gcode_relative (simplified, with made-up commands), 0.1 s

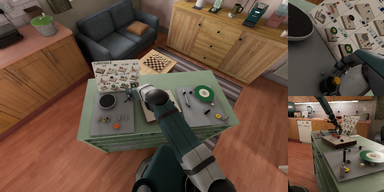R 400 606 46, 0 0 -100, 51 86 0, 46, tips 15 16 124, 24 77 125, 6 77 125. Base. Head 32 58. Camera -1 210 942, 45 28 -85, 53 -85 0

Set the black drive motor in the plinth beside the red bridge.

G91 G1 X-0.1 Y0.3 Z-2.5 A0.0 B0.0 C0.0 S45.9
